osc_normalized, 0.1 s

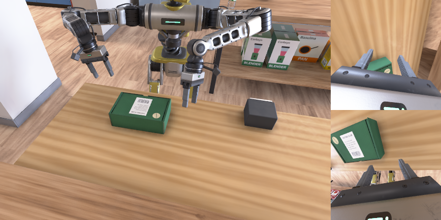R 420 -282 184, 3 26 -96, -10 -96 -26, 70. L 541 106 160, 42 -4 -91, 80 -46 39, 70. Base. Camera 1183 76 711, -73 -8 -68, -11 99 0

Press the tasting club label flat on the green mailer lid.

done
